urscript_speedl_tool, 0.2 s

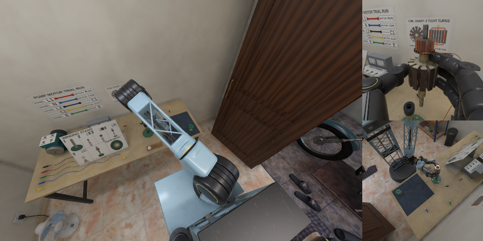R -310 812 715, -73 3 68, 69 4 73, 53, tips 0 -38 175, 30 18 178, 0 39 178, -30 38 178. Base. Camera 1086, 0 78 62, 100 0 0

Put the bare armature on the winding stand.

speedl(in_tool([-0.025, -0.125, 0.029, 0.13, 0.08, -0.15]), a=5)
rq_move(191)
set_thumb([0.000, 0.000, 0.000])
set_index([0.000, 0.000, 0.000])
set_middle([0.000, 0.000, 0.000])
set_ring([0.000, 0.000, 0.000])
set_base([0.000, 0.000, 0.00])
